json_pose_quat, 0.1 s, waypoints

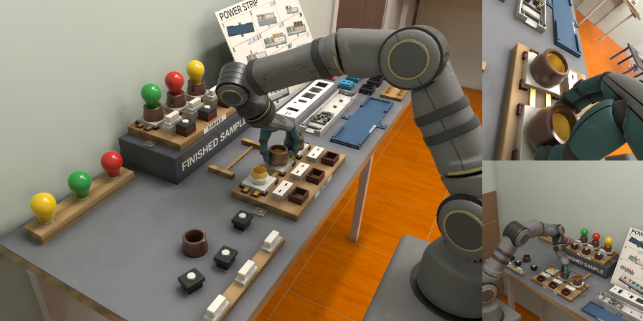R 463 -109 51, 0 0 -100, -55 -84 0, 41, tips 12 13 104, 20 66 105, 4 66 105. Base. Camera 92 645 578, 44 -71 -54, -85 -52 0
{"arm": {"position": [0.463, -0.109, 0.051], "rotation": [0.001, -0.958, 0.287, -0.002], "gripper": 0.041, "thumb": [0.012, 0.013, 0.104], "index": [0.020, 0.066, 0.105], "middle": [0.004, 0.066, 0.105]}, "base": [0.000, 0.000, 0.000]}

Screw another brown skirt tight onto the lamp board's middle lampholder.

{"arm": {"position": [0.463, -0.109, 0.049], "rotation": [-0.003, -0.903, 0.429, 0.001], "gripper": 0.027, "thumb": [0.013, 0.018, 0.104], "index": [0.020, 0.063, 0.105], "middle": [0.004, 0.064, 0.105]}}
